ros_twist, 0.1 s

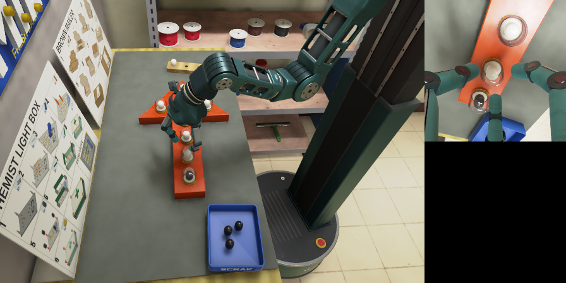R 525 10 115, 0 0 -100, -94 35 0, 45, tips 0 -31 152, 27 15 152, -27 15 152. Base. Camera 679 545 751, -26 -60 -76, -94 33 6

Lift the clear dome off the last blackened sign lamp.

twist: {linear: {x: 0.037, y: 0.193, z: 0.009}, angular: {x: 0.05, y: 0.05, z: -0.14}}
gripper: {position: 0.046}
thumb: {thumb_x: 0.000, thumb_y: -0.012, thumb_z: -0.001}
index: {index_x: 0.000, index_y: 0.000, index_z: 0.000}
middle: {middle_x: 0.000, middle_y: 0.000, middle_z: 0.000}
cmd_vel: {linear: {x: 0.000, y: 0.000}, angular: {z: 0.00}}
